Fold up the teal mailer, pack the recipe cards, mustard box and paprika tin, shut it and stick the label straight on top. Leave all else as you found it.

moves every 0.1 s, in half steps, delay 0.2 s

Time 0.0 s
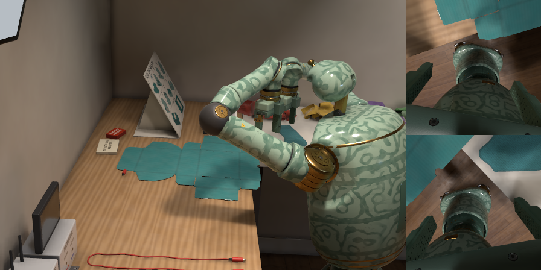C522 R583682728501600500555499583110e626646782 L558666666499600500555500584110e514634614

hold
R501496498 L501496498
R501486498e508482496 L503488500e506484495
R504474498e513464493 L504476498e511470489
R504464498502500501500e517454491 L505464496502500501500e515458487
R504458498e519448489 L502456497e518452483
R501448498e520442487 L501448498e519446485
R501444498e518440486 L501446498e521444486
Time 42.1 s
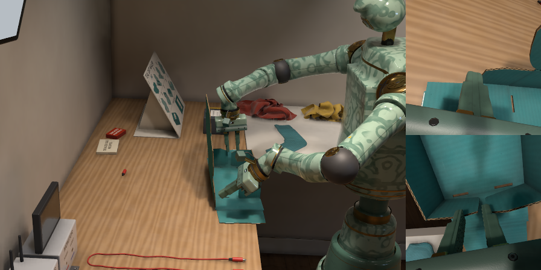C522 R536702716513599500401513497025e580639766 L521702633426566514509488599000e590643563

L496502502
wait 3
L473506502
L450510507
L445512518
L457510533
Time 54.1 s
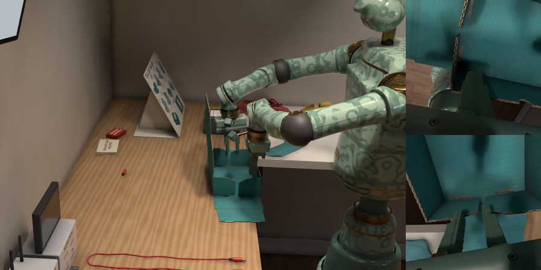C522 R536702717513599501401513491025e580639766 L548695664492599509492490599000e570629587

L508502405520502500500
L510510405520502497500
L514524410518502496500
L519536413519500495500
L525542416520500493500
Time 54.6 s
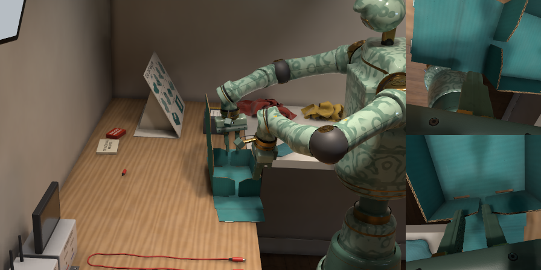C522 R536702717513599501401513491025e580639766 L549693640490596527494472596000e588631559

L525544416520500493500
L525546416519502495500
L521542423518502493500
L514526453511500496500
hold
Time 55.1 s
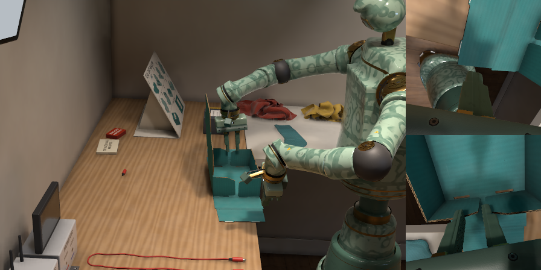C522 R536702717513599501401513491025e580639766 L555704618494590544492456589000e608632545

L500500500
hold
L497504500
L494526501500502500500
L490548503
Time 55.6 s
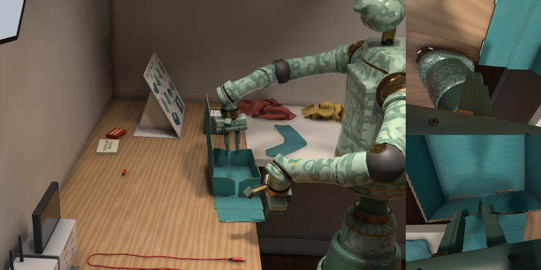C522 R536702717513599501401513491025e580639766 L556706614495588547492453588000e610632545

L489560501500504500500
L488558503
L489548514e477522520
L492534527500502500500
L493510535
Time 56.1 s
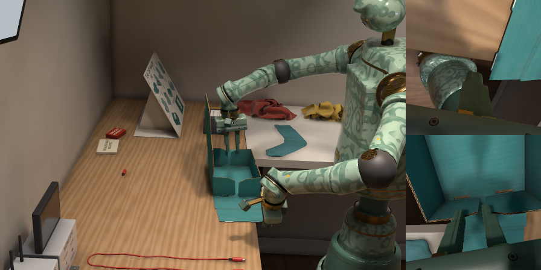C522 R536702717513599501401513491025e580639766 L553719614496588547493453588000e605639549

L495490536
L495472526
L495458519
L492444524497500500500
L488436529
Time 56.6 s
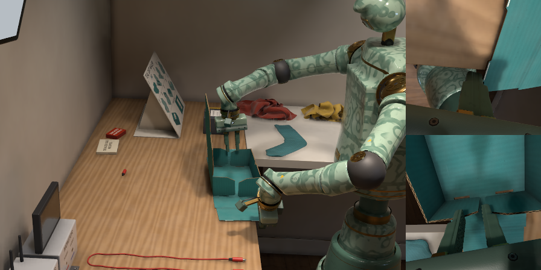C522 R535701716513599501401513491025e579639766 L552718620497588547494453588000e602638551

L485436539507500500500
L483442545517500501513
L482454552523500500500
L479464560526500502532
L480480565524500501500
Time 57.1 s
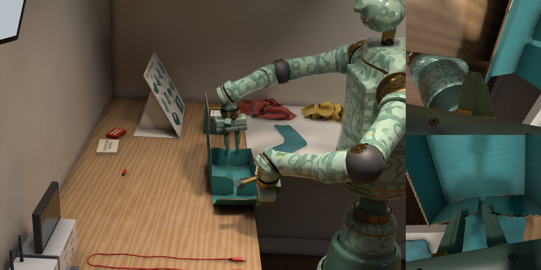C522 R535702716513599501401513491025e580639766 L550703629496585552494448585013e600635552

L481492571522500501522
L481502574514500501500
L482506572507498500506
L484506573
L488506571
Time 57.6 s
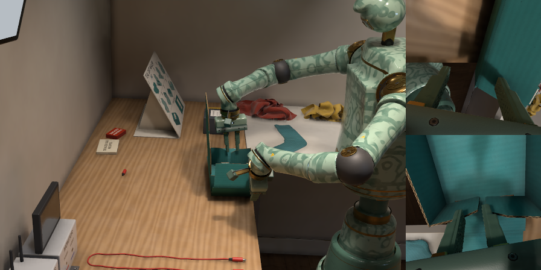C522 R535702716513599501401513491025e580639766 L545699646496575566495433574070e593641559

L488506571e462508546
L489508567496500502500e462502546
L490512543479500504500
L492514517462498506496
L490512503451496508500
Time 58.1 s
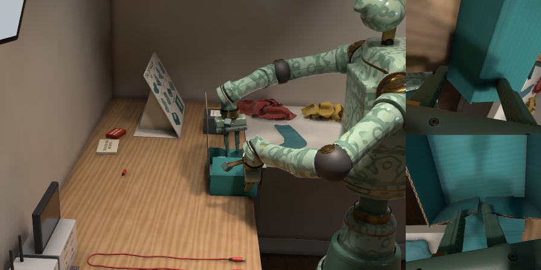C522 R535702716513599501401513491025e580639766 L542700663496576565495434575070e583642571

L490512500450496509493
L487514497452496513500
L485516496452494516497
L482516497454492517500
L480514497456492521497
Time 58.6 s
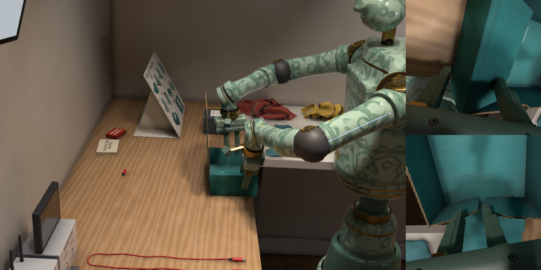C522 R535702716513599501401513491025e580639766 L540704664486595529497470595059e572634585

L478516496465494529500
L474518495475496536495
L472522491485496542500
L474522488493498542489
L486516479496500528500
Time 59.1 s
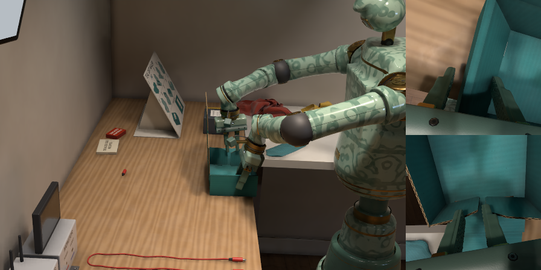C522 R535702716513599501401513491025e580639766 L535708663461592498494499600051e568634598

L495506474500500510475
L498502476
L498504483
hold
L498502493494498498491
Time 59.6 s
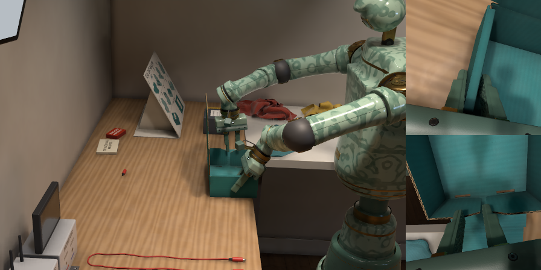C522 R536702717513599501401513491026e580639766 L532710660446584499494497600018e570636594

L498502493494498498491
L497504498495498496495
L498504499497496498495
L498504499497496498495
hold
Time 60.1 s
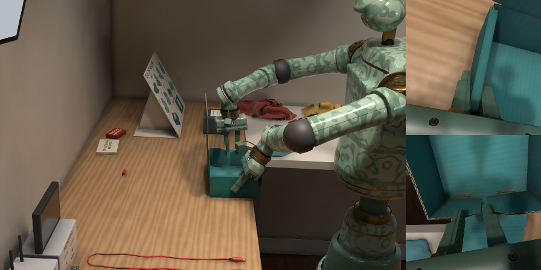C522 R536702716513599501401513491026e580639766 L532710659446584499495498600009e570636594

hold
L498512499
L498518499
L498524499e498506516
L498530499
L498536499
L498542499497494498510
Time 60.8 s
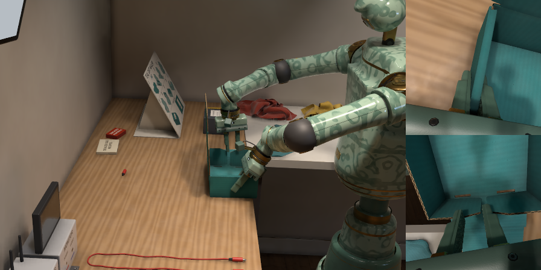C522 R536702716512599501401512491026e580639766 L532710659446584499496499600009e569635594

L498546499497494498505
L494542498
hold
L491522498
hold
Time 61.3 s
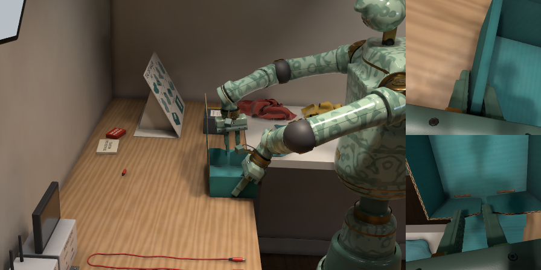C522 R536702716512599501401512491026e580639766 L533713659448585498495499600014e570637595

R499514502 L491520498498496503486
R499496504
R497476508498504499540
R487466523492524501500 L491512498
R481472541486544502527 L491506498
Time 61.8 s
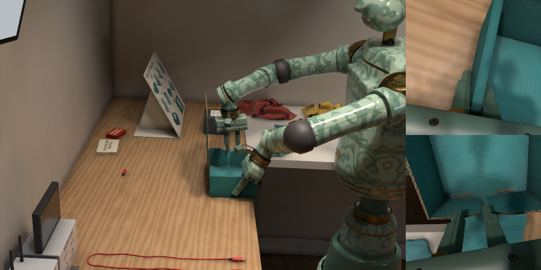C522 R536701717513599501401513491026e580637767 L533714659448586499495499600009e570637595

R478480554480556503500 L491504498
R478484559479558504467
R478484559480560503500
R481486554480556503500 L498504496498498503500
R487492533489534501500
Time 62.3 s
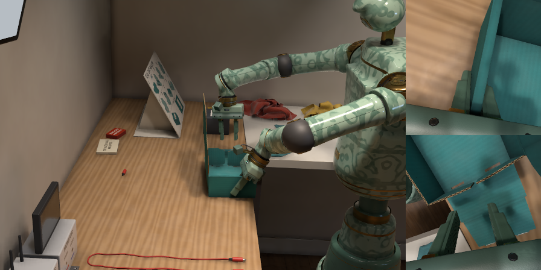C522 R531694729507598482406512532027e587635781 L532713659448585498494499600009e570637595

R495498514497512500500
R498500499500502500500
hold
R502502504498504499500 L498504499
R501510528495526491500
